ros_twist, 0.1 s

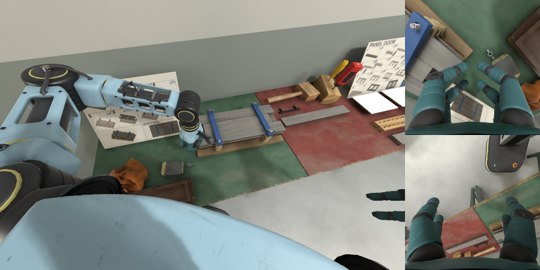R 245 -403 291, 0 0 -100, 0 100 0, 112, tips 19 -66 131, 19 66 131, -19 66 131, -19 -66 131. L 363 129 119, 1 0 -100, -94 34 -1, 14, tips 19 15 131, 19 -15 131, -19 -15 131, -19 15 131. Base. Head 16 58. Camera 118 18 615, 51 15 -85, 27 -96 0

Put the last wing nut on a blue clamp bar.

right_twist: {linear: {x: 0.000, y: 0.000, z: 0.000}, angular: {x: 0.00, y: 0.00, z: 0.00}}
right_gripper: {position: 0.112}
right_thumb: {thumb_x: 0.000, thumb_y: 0.000, thumb_z: 0.000}
right_index: {index_x: 0.000, index_y: 0.000, index_z: 0.000}
right_middle: {middle_x: 0.000, middle_y: 0.000, middle_z: 0.000}
right_ring: {ring_x: 0.000, ring_y: 0.000, ring_z: 0.000}
left_twist: {linear: {x: -0.130, y: 0.009, z: -0.109}, angular: {x: -0.01, y: 0.00, z: 1.65}}
left_gripper: {position: 0.014}
left_thumb: {thumb_x: 0.000, thumb_y: 0.000, thumb_z: 0.000}
left_index: {index_x: 0.000, index_y: 0.000, index_z: 0.000}
left_middle: {middle_x: 0.000, middle_y: 0.000, middle_z: 0.000}
left_ring: {ring_x: 0.000, ring_y: 0.000, ring_z: 0.000}
cmd_vel: {linear: {x: 0.000, y: 0.000}, angular: {z: 0.00}}
head: {pan: 0.00, tilt: 0.00}
